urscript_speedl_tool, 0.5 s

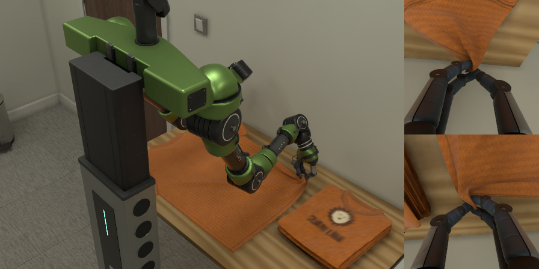R 414 1277 1516, 4 100 6, -68 -2 73, 0, tips 0 -5 146, 12 6 147, -12 5 147. L 149 1191 1921, 15 98 14, -68 0 73, 0, tips 0 3 146, 12 -7 147, -12 1 146. Base. Camera 2109, 0 58 82, 100 0 0

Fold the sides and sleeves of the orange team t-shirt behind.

speedl(in_tool([-0.004, -0.008, 0.010, 0.00, 0.03, -0.02]), a=5) # right
rq_move(254) # right
set_thumb([0.000, 0.000, 0.000]) # right
set_index([0.000, 0.000, 0.000]) # right
set_middle([0.000, 0.000, 0.000]) # right
speedl(in_tool([-0.002, 0.001, 0.009, 0.00, 0.00, 0.00]), a=5) # left
rq_move(255) # left
set_thumb([0.000, 0.000, 0.000]) # left
set_index([0.000, 0.000, 0.000]) # left
set_middle([0.000, 0.000, 0.000]) # left
set_base([0.000, 0.000, 0.000])
